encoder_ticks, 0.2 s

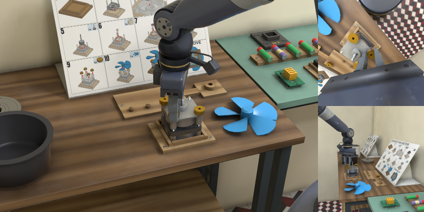R joints 1 34 91 0 56 -29, 493 -7 94, -2 -1 -100, -47 88 0, 22. Torso joints 460. Base. Camera -61 797 772, 49 -66 -56, -80 -60 1
2056,2434,3083,2042,2687,1722,22,460,0,0,2048

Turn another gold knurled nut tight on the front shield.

2055,2433,3085,2041,2679,2055,0,460,0,0,2048
